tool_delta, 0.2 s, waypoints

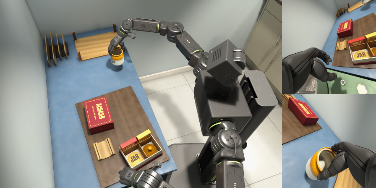R -154 996 1116, 0 100 0, -86 0 -51, 78, tips 13 -3 105, 18 90 103, 3 86 105, -11 83 102, -24 82 89. L -40 944 288, 4 100 8, 88 0 -47, 35, tips 13 -15 105, 20 -64 106, 5 -63 106, -8 -33 56, -17 -33 50. Base. Camera 1163, 0 79 61, 100 0 0

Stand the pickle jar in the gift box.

R536513461500500500485t499518502i499492502m501490500r500497500l500501500 L500500500500500500501t500500500m500500500r500500500l499500499
